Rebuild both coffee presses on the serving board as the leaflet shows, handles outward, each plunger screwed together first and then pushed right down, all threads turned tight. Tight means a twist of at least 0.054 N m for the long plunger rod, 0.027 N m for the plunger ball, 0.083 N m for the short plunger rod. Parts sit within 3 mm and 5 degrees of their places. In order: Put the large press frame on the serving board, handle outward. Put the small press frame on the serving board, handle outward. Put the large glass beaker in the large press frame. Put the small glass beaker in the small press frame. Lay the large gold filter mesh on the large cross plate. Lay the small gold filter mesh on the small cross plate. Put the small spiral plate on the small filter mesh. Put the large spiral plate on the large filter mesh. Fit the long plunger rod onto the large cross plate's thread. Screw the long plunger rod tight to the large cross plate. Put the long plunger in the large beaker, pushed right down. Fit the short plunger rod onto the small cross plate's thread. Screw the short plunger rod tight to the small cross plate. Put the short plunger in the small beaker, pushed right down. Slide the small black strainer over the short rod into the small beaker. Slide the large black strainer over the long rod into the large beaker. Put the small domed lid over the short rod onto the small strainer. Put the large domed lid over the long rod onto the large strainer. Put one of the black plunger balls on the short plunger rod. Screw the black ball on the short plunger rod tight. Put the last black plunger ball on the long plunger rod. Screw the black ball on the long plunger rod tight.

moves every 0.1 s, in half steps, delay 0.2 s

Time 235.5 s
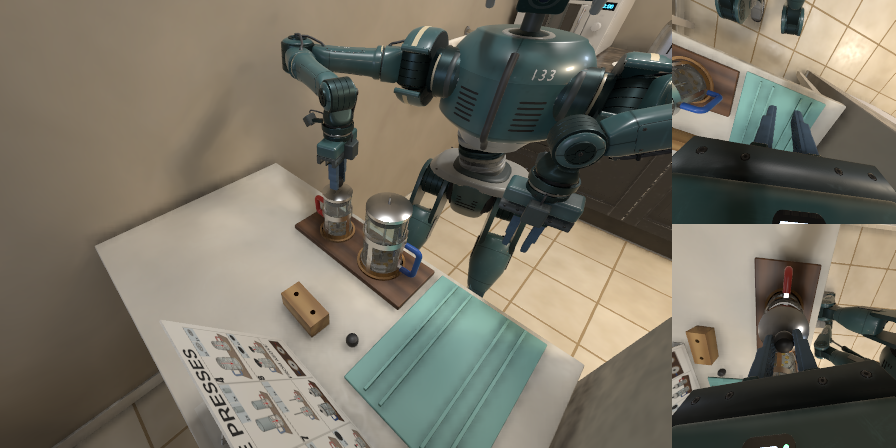C543 R502612407501600501556499583026e475556477 L586607350500600500580499440022e652525331

R500496500500386500500
R500496500500376500500e500498500
R500498500500376500500
R500500500500378500500
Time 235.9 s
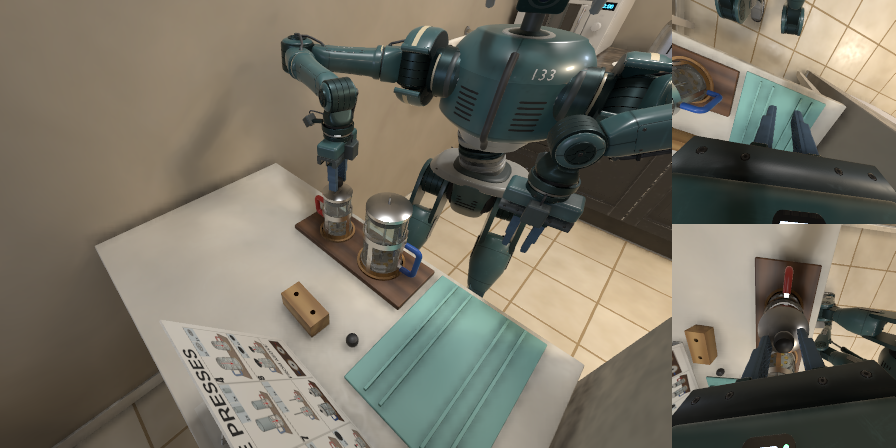C543 R502612407501600501535499594037e475557477 L586607350501600500580499440022e652525331

R500500500500378500500
R500500500500378500500e501494502
R500500500500378500500
R500498500500376500500
